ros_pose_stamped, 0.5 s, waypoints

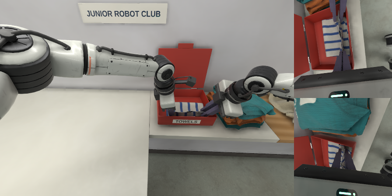R 551 -258 830, 39 18 -90, -92 8 -38, 14. L 553 -109 832, 22 -26 -94, -97 2 -24, 2. Base. Head 0 40. Camera 155 0 1249, 76 0 -64, 0 -100 0
right_pose: {position: {x: 0.5505, y: -0.2584, z: 0.8296}, orientation: {x: -0.674, y: 0.705, z: -0.070, w: 0.209}}
right_gripper: {position: 0.0140}
left_pose: {position: {x: 0.5531, y: -0.1087, z: 0.8321}, orientation: {x: 0.680, y: -0.712, z: 0.173, w: 0.008}}
left_gripper: {position: 0.0019}
base: {forward: 0.0000, left: 0.0000, turn_left: 0.000}
head: {pan: -0.001, tilt: 0.701}

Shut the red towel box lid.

right_pose: {position: {x: 0.5379, y: -0.2587, z: 0.8571}, orientation: {x: -0.675, y: 0.704, z: -0.071, w: 0.211}}
right_gripper: {position: 0.0138}
left_pose: {position: {x: 0.5461, y: -0.1073, z: 0.8577}, orientation: {x: 0.680, y: -0.712, z: 0.174, w: 0.008}}
left_gripper: {position: 0.0139}
head: {pan: -0.002, tilt: 0.701}
